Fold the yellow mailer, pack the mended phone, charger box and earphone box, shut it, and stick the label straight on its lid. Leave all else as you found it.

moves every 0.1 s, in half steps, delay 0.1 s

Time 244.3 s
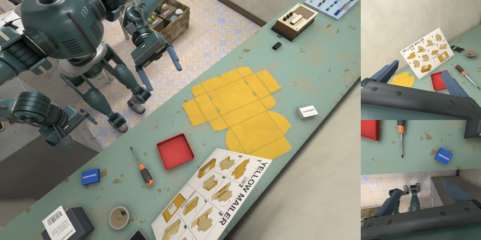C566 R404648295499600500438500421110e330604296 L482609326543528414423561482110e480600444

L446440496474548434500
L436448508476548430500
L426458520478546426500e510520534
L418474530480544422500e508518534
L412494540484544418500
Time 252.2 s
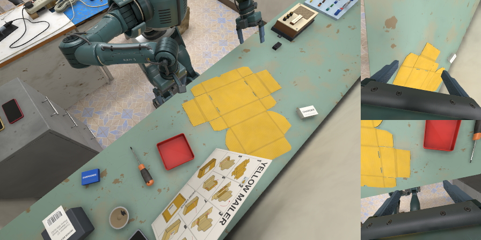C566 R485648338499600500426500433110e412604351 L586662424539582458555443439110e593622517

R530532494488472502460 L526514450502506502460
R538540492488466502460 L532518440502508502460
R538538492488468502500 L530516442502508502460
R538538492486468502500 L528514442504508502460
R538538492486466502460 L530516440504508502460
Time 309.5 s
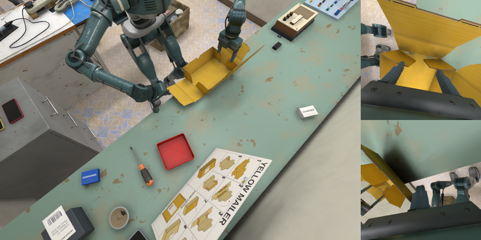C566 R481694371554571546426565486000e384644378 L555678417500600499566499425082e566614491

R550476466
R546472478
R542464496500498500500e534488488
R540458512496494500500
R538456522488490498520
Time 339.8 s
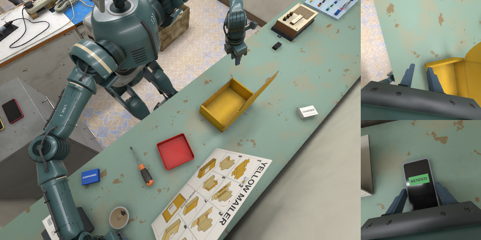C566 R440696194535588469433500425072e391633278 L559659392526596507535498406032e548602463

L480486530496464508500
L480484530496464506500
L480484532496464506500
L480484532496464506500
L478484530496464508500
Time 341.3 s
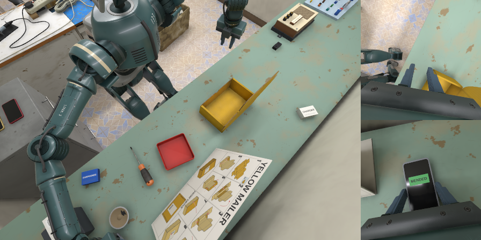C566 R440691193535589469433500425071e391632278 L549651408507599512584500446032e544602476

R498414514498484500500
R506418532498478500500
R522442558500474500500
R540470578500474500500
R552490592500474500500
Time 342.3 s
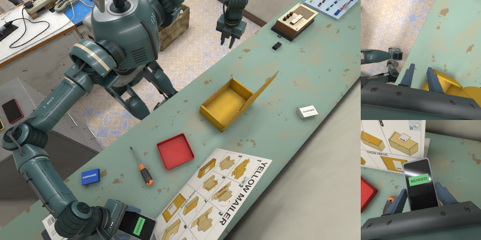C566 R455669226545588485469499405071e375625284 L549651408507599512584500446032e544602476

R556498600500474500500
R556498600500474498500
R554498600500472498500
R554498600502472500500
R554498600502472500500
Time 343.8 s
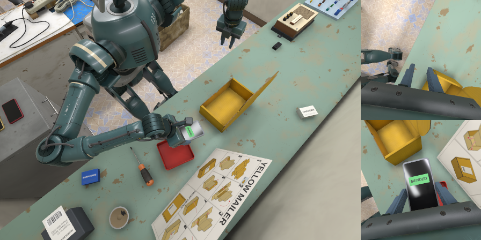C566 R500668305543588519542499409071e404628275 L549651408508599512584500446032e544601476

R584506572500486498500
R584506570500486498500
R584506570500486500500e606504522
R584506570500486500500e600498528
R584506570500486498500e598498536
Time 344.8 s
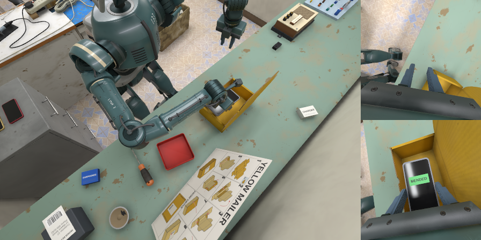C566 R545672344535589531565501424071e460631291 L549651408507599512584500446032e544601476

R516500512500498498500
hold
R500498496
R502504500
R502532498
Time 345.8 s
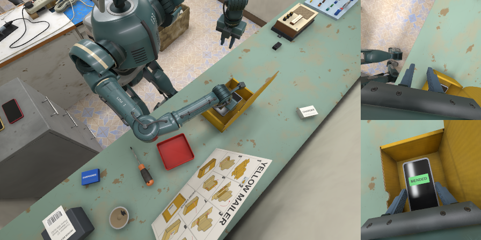C566 R551688349535588532568500426071e466639297 L549651408507599512584500446032e544601476

R500524500
R500520498502502500514
hold
R498504500500500500500
R500500500
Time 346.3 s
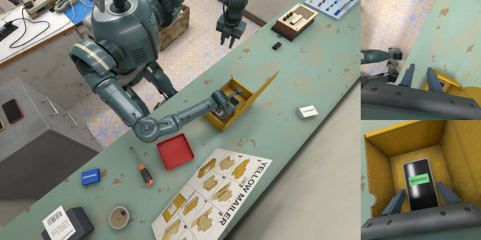C566 R552695348535588532567500426086e465643298 L549651408507599512584500446032e544601476

R500500500
hold
hold
R500460500
R500422500
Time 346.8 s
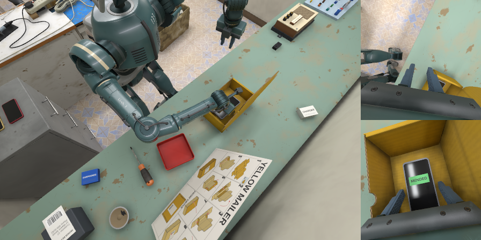C566 R551695349535588532567500426085e465643298 L549651408507599512584500446032e544601476

R500406500500500502500
R494412496498498502495
R472428482496496504500e488456482
R448448466494494506495e466460466
R428464456492494506500
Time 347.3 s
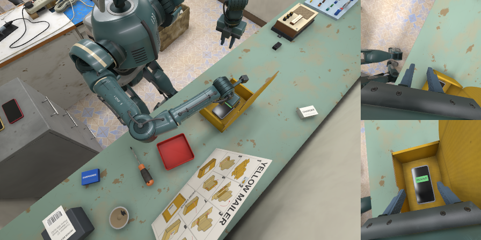C566 R548672346533589531569500427077e465632295 L549651408507599512584500446032e544601476

R420472448492492508495
R416472446492490508500
R416474446492490508495
R414474446490490508500
R414474444490492510495
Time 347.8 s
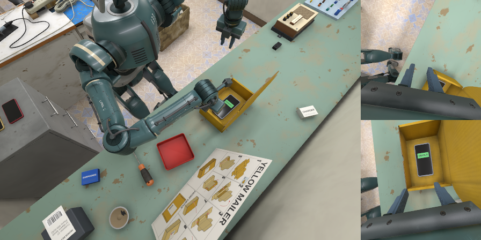C566 R526664332525593526574499433066e449626284 L549651408507599512584500446032e544601476

R414474444490492510500e432480474
R416474446492490508495e430480478
R416474446492490508500e430484482
R414474444490492510495e430486486
R414472444490492510500e430484490
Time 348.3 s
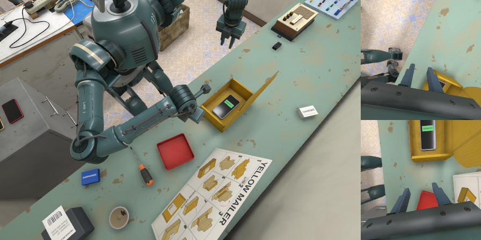C566 R503657317516597519579499439052e430622277 L549651408507599512584500446032e544601476

R416472444490490508495
R416474444490490508500
R420476448492492508495
R450484468496496506500
R484494490498498504495
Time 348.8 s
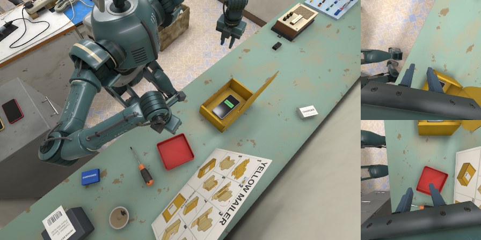C566 R481650303508599512584500445041e410619275 L549651408507599512584500446032e544601476

hold
R502502500500500500496
hold
hold
hold
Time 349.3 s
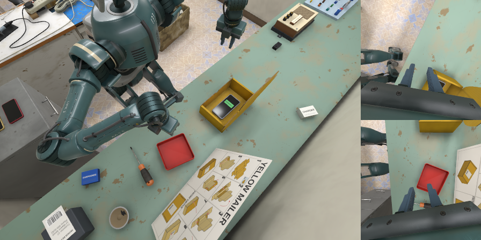C566 R481650303507599512584500446032e409619275 L549651408507599512584500446032e544601476

B500503494
B499507484
B498512472
B498516461
B498520451
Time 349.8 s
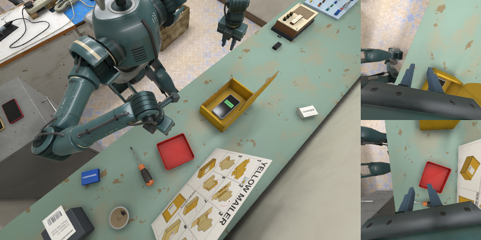C566 R476650303508599512581500441032e404619279 L550651404508599511581500441032e548601474

B498524442
B498527435
B498530429
B498532425
B498533422
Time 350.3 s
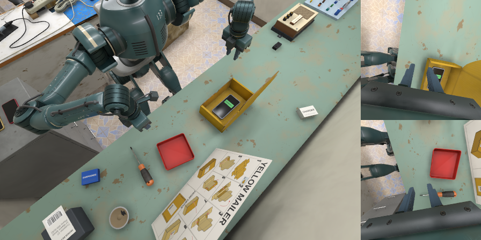C566 R458650308511599509564500424032e383619300 L554651389511599509565500424032e567601458

B498533421
B498532422
B498531425
B498529430
B498526436
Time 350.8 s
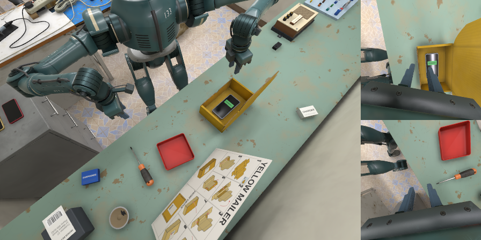C566 R438650320513599506540500408032e364619334 L553651370513599506540500408032e585601432

B499523443
B499520452
B498516462
B498511473
B499506485
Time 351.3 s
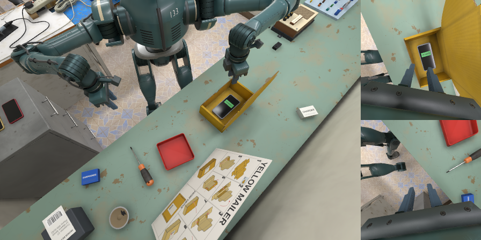C566 R428650330514599503522500403032e357619359 L550651358514599503523500403032e593601412

hold
hold
hold
hold
hold
L534512526498486504540
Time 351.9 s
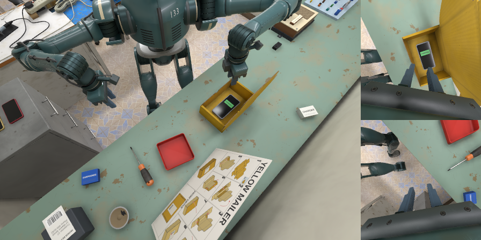C566 R427650331514599503521500402032e356619363 L549651357514599503521500402032e594601409

L568524550494472510540
L582528562492468512540
L580528560492468512540
L580528560494468510540
L580528560494468510536
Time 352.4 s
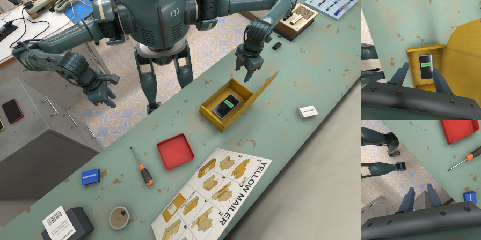C566 R427650331514599503521500402032e356619363 L565656369505600500542498409065e603613431

L580526560494468510500
L580526560494468510500
L582526558492468510500e476562596
L582526554492468510500e472558582
L580522538492468510500e476540556
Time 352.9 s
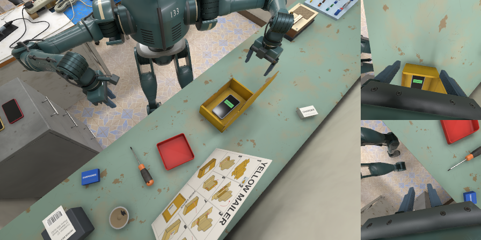C566 R427650331514599503521500402032e356619363 L586664385496600493567498426101e600630460

L580518514492466510500e484524534
L580510480490466508500
L578504452490466506500
L576502436490466506500
L576500428488466506500
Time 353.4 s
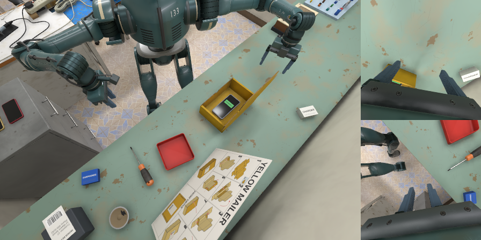C566 R427650331514599503521500402032e356619363 L608668385491598483587499451101e598634466

L578500424486466504500
L576500424486466504500
L572504422486466502500
L570508418486466502500
L568512416486466500500
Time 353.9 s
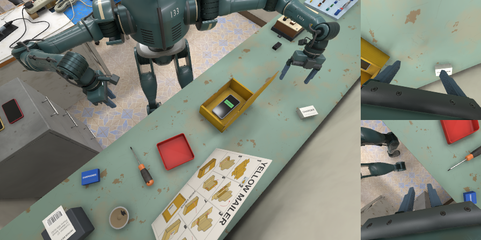C566 R427650331514599503521500402032e356619363 L629668367494595469598500480101e603625452

L566514414486466500500
L564516414486466500500e498474422
L562520418486468498500e496478416
L552528430486472498500
L538544444490478500500
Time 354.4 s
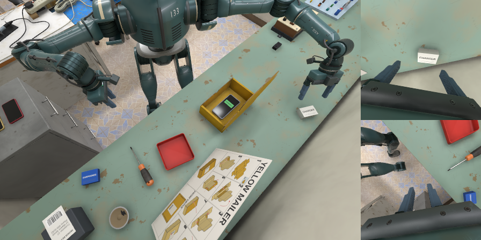C566 R427650331514599503521500402032e356619363 L647673345505590458599500511101e603618431

L522562466494488500500
L506570484
L500548496
L498518496
hold
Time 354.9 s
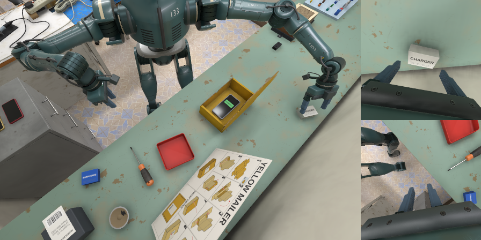C566 R427650331514599503521500402032e356619363 L653686338510588454598500522101e602622421

L498500498500498500500
hold
hold
L500524504500500500497
L500548508500498500497
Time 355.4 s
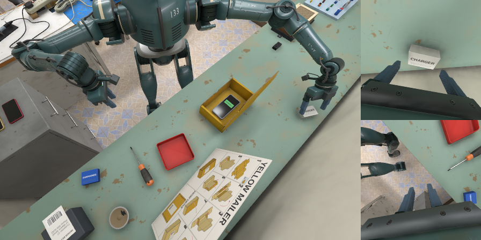C566 R427650331514599503521500402032e356619363 L653687338511588454597500523101e602623421

L500550508
L500534502500498500500
L500516500
hold
hold
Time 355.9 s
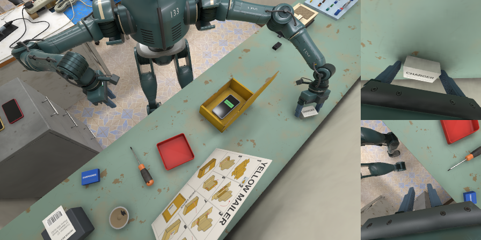C566 R427650331514599503521500402032e356619363 L653696339511588455597500524098e602626420

L500500500500500500497
hold
L500500500500500500497
hold
L500500500500500500497
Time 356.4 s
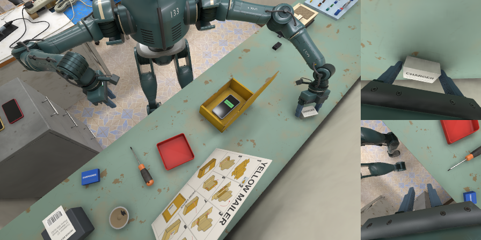C566 R427650331514599503521500402032e356619363 L653696339511588455597500524092e602626420

hold
L500500500500500500497
hold
L500500500500500500497
hold
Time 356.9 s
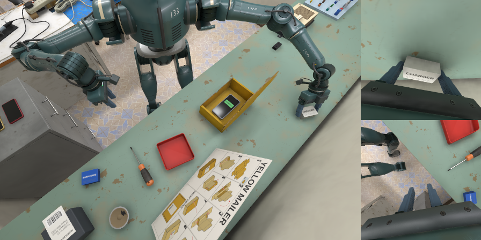C566 R427650331514599503521500402032e356619363 L653696339511588455597500524083e602626420

L500500500500500500497
hold
L500500500500500500497
hold
L500500500500500500497
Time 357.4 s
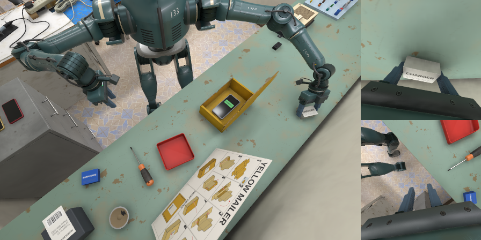C566 R427650331514599503521500402032e356619363 L653696339511588455597500524077e602626420

hold
L500500500500500500497
hold
L500500500500500500497
hold
L500500500500500500497
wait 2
L500470500
L498438500500502500500
L492412504500506500500
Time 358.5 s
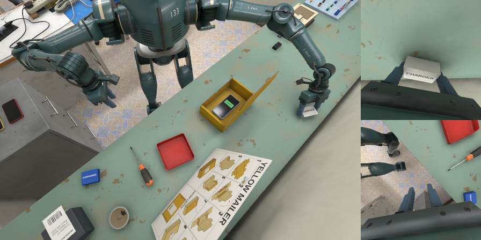C566 R427650331514599503521500402032e356619363 L653694339511588455597500524074e602625421

L488404508500512500500
L480412518500516500500
L470428532500522500500
L456454550500528500500
L446478566500534500500
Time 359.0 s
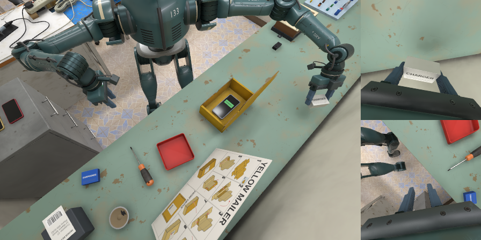C566 R427650331514599503521500402032e356619363 L648672343506588453599500512074e603619431

L440490576500536500500
L438494578500536500500
L436496578500536500500
L432496578500534500500e482542574
L426498578500530500500e478550572
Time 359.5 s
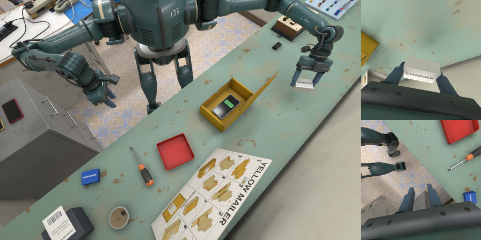C566 R427650331514599503521500402032e356619363 L632668362491588454598499480074e602626454

L422500576500526502500
L420502576502524502500
L418502576502524500500
L416502572500522500500e460542560
L418502562500522502500
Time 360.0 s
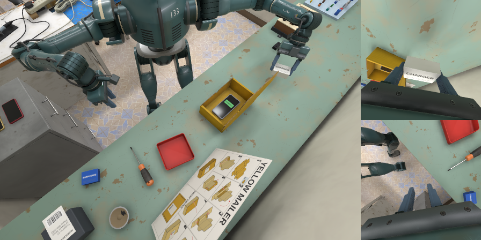C566 R427650331514599503521500402032e356619363 L612668382481588457590499457074e594638473

L420506528502522502500
L420508490502520502500
L420508454502518502500e522486472
L422508432500516502500
L424508424500516502500
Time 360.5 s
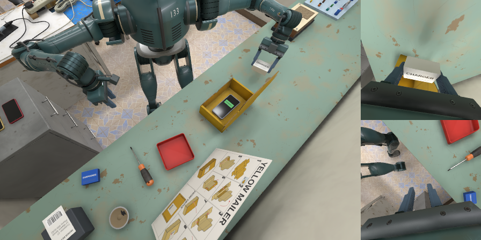C566 R427650331514599503521500402032e356619363 L590669386473588462581500441074e591641477

L424510424500516502500
L424510422500514500500
L422510422500514500500
L422508422498516502500
L428508428498514502500
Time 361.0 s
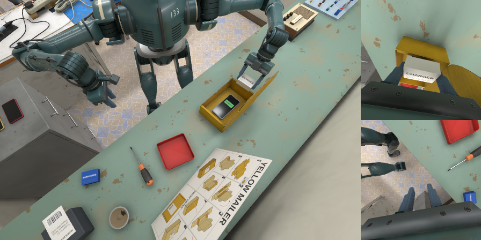C566 R427650331514599503521500402032e356619363 L570672365468589467572500430074e601629457

L456506454500508500500
hold
L500500498
L502500500498500502500
hold
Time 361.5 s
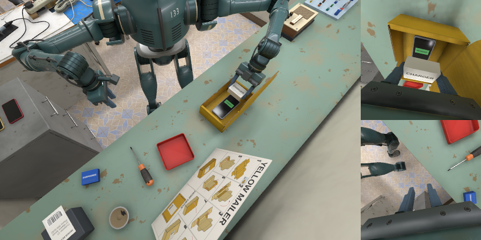C566 R427650331514599503521500402032e356619363 L560673355466589469567500426074e604622443

hold
L482500484
L468506470e500476458
L472528474e500480462
L486550486
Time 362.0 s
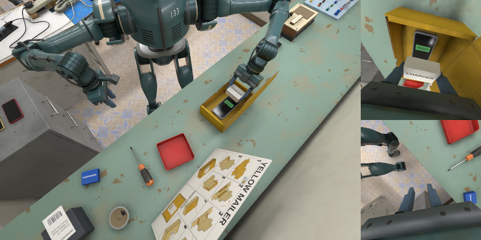C566 R427650331514599503521500402032e356619363 L557674352465588469567500425074e604620439

L496566496500498500500
L500568498
L500552500
L500534502
L500520500
